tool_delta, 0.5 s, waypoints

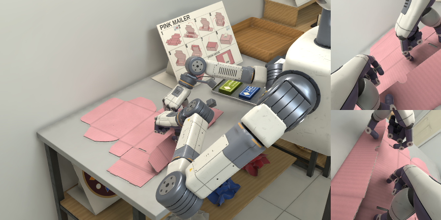R 39 951 1394, -2 100 1, -72 -1 -69, 51, tips 11 1 124, 13 91 125, 6 44 73, -10 41 65, -21 39 59. L 1 924 1267, -17 97 16, 73 24 -64, 29, tips 16 -17 107, 16 -77 108, 6 -44 75, -10 -40 66, -21 -39 60. Base. Camera 967, 0 54 84, 100 0 0

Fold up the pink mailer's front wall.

R502496526500502499501t504500501i502502501m500500499r500500498l501500499 L504542482499500500499t499499500i500500500m500501501r500500501l501500499 B500500500
